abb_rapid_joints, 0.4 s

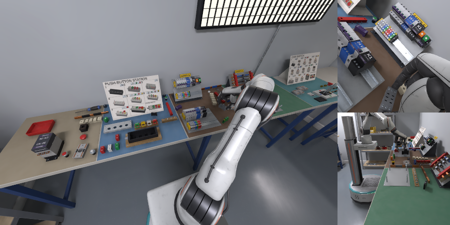R joints 57 44 67 19 75 -113, 547 -506 963, 1 0 -100, 95 30 1, 32, tips 21 30 176, 21 105 178, 9 63 90, -14 59 80, -31 59 72. Torso joints 518. Base. Head -19 45. Camera 18 127 1588, 67 -23 -71, -32 -95 0
MoveAbsJ [57.2,44.0,67.2,19.5,75.4,-113.1], vmax, fine, tool0;
g_MoveTo 32.1;
Set_thumb [21.4,30.4,176.5];
Set_index [21.2,104.6,177.8];
Set_middle [9.1,63.1,89.9];
Set_ring [-14.1,59.0,79.9];
Set_little [-31.1,59.4,72.4];
Set_torso [518.2];
Set_base [0.0,0.0,0.0];
Set_head [-18.9,44.9];

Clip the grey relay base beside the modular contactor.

MoveAbsJ [48.2,32.0,87.4,29.6,48.2,-87.4], vmax, fine, tool0;
g_MoveTo 17.6;
Set_thumb [22.2,40.5,175.1];
Set_index [22.3,93.9,176.2];
Set_middle [9.1,64.0,89.2];
Set_ring [-14.6,60.6,79.1];
Set_little [-30.2,58.9,72.8];
Set_base [0.0,-0.1,0.0];
Set_head [-18.7,44.9];
